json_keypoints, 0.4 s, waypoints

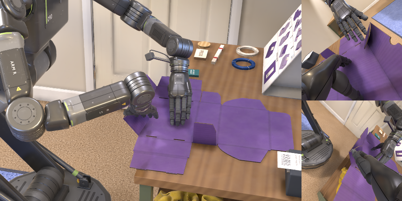R 415 -205 806, 1 -12 -99, -11 99 -12, 30, tips 55 104 75, 26 143 97, 4 154 102, -18 145 98, -39 121 88. L 496 -1 775, 1 -4 -100, -20 98 -4, 96, tips 15 13 123, 21 -106 124, 4 -107 125, -13 -107 122, -28 -104 102. Base. Camera 705 -1428 1662, -17 85 -50, 98 21 2
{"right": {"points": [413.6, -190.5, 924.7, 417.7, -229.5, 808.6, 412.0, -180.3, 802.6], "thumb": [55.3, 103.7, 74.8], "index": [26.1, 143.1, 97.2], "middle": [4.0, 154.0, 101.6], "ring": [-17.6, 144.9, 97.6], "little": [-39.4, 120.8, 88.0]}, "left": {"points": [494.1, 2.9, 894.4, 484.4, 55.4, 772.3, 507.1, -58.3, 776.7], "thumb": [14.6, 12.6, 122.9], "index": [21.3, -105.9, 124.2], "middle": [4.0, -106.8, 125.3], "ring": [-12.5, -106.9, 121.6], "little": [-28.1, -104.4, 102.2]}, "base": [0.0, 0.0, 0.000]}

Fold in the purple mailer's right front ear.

{"right": {"points": [418.4, -217.3, 960.8, 418.1, -252.6, 843.4, 418.1, -202.7, 839.1], "thumb": [55.6, 103.8, 74.6], "index": [27.3, 144.2, 96.2], "middle": [4.0, 153.5, 102.3], "ring": [-17.5, 144.6, 96.8], "little": [-39.5, 122.5, 85.4]}, "left": {"points": [492.9, 5.9, 877.1, 482.6, 55.8, 755.6, 503.5, -51.2, 758.8], "thumb": [13.6, -7.4, 126.8], "index": [21.4, -105.7, 124.2], "middle": [4.5, -93.4, 127.4]}, "base": [-0.1, 0.1, 0.000]}
